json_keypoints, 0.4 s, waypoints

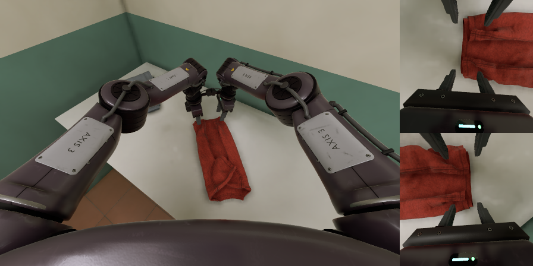R 665 -106 52, 1 13 -99, 98 20 3, 51. L 641 10 52, 6 -11 -99, -98 -20 -4, 51. Base. Head 0 54. Camera 131 -1 638, 58 0 -82, 0 -100 0
{"right": {"points": [663.8, -121.4, 170.6, 629.6, -113.6, 50.4, 699.6, -99.1, 52.7]}, "left": {"points": [633.5, 23.0, 171.1, 605.9, 3.3, 50.6, 675.4, 17.3, 53.3]}, "base": [0.0, 0.0, 0.000], "head": [0.000, 0.949]}

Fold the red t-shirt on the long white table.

{"right": {"points": [663.3, -120.6, 140.4, 626.2, -112.5, 21.1, 696.2, -98.4, 21.7]}, "left": {"points": [634.2, 25.3, 140.6, 603.5, 4.8, 21.0, 673.1, 18.8, 21.8]}, "base": [0.0, -0.2, 0.000], "head": [0.000, 0.947]}
